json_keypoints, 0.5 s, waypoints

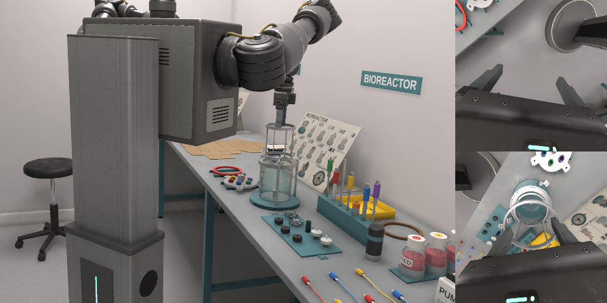R 598 -88 290, 0 0 -100, 96 28 0, 78. L 399 254 324, 0 0 -100, -99 -10 0, 110. Base. Camera -790 -695 552, 84 49 -24, 52 -85 5
{"right": {"points": [598.1, -88.2, 409.7, 550.5, -101.9, 289.8, 645.1, -74.7, 289.6]}, "left": {"points": [399.3, 254.0, 444.1, 334.7, 246.9, 324.1, 464.0, 260.6, 324.1]}, "base": [0.0, 0.0, 0.000]}

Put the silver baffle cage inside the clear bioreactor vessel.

{"right": {"points": [597.9, -87.5, 391.9, 550.3, -103.4, 272.0, 645.0, -71.8, 271.8]}, "left": {"points": [399.0, 253.9, 444.3, 334.4, 246.9, 324.2, 463.7, 260.5, 324.3]}, "base": [-0.2, 0.0, 0.000]}
